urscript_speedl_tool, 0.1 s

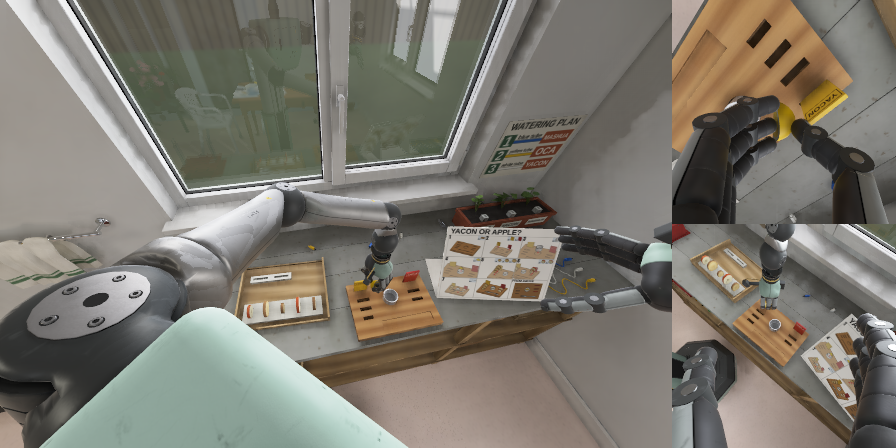R 397 340 214, -51 66 55, 59 -19 78, 126, tips 0 -75 145, 23 74 147, 0 74 147, -23 74 147. L 138 736 413, -1 100 -3, -78 1 62, 12, tips 0 16 145, 23 -13 146, 0 -14 146, -23 -13 146. Base. Head 31 46. Camera 1635, 0 72 69, 100 0 0

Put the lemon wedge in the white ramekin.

speedl(in_tool([0.000, 0.000, 0.000, 0.00, 0.00, 0.00]), a=5) # right
rq_move(0) # right
set_thumb([0.000, 0.000, 0.000]) # right
set_index([0.000, 0.000, 0.000]) # right
set_middle([0.000, 0.000, 0.000]) # right
set_ring([0.000, 0.000, 0.000]) # right
speedl(in_tool([-0.102, -0.109, 0.021, -0.07, 0.04, 1.42]), a=5) # left
rq_move(255) # left
set_thumb([0.000, 0.000, 0.000]) # left
set_index([0.000, 0.000, 0.000]) # left
set_middle([0.000, 0.000, 0.000]) # left
set_ring([0.000, 0.000, 0.000]) # left
set_base([0.000, 0.000, 0.00])
set_head([0.00, 0.00])
